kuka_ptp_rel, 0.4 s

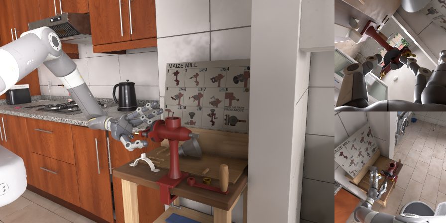R joints -39 60 -12 89 -94 107 73, 615 26 141, 14 -98 -13, 65 -1 76, 47, tips 0 -34 176, 30 125 157, 0 36 178, -30 125 157. Torso joints 796. Base. Camera 10 -628 389, 73 66 -18, 66 -75 -4

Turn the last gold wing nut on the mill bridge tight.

PTP_REL {A1 0.78, A2 3.49, A3 -1.43, A4 -7.44, A5 0.11, A6 0.57, A7 -4.47}
GRIP(41.9)
SET_middle({middle_x 0.0, middle_y -1.2, middle_z -0.5})
